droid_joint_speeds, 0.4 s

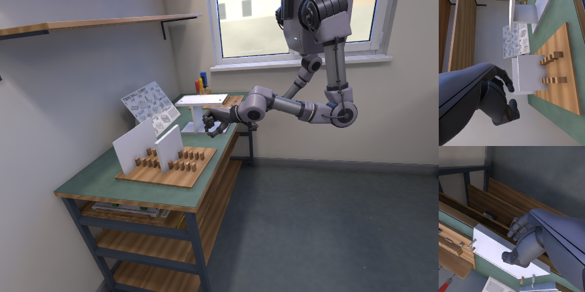R joints -38 21 77 -86 -24 -53, 240 -489 809, 84 -54 0, -3 -6 -100, 35, tips 15 22 124, 23 72 125, 5 71 125, -13 72 122, -33 72 110. L joints -15 9 128 34 -45 -81, 480 245 1026, 80 20 -57, -38 90 -21, 6, tips 16 -31 108, 22 -62 110, 5 -43 74, -11 -40 66, -27 -38 59. Torso joints 577. Base. Camera 399 1101 1417, 4 -88 -47, -99 2 -11

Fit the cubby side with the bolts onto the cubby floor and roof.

[0.09, 0.03, -0.05, 0.11, 0.04, -0.10, 0.63, 0.000, 0.000, 0.000, 0.000, 0.000, 0.000, 0.000, 0.000, 0.000, 0.000, 0.000, 0.000, 0.000, 0.000, 0.000, 0.00, 0.00, 0.00, 0.00, 0.00, 0.00, 0.93, 0.000, 0.000, 0.000, 0.000, 0.000, 0.000, 0.000, 0.000, 0.000, 0.000, 0.000, 0.000, 0.000, 0.000, 0.000, 0.000, 0.000, 0.000, 0.000]
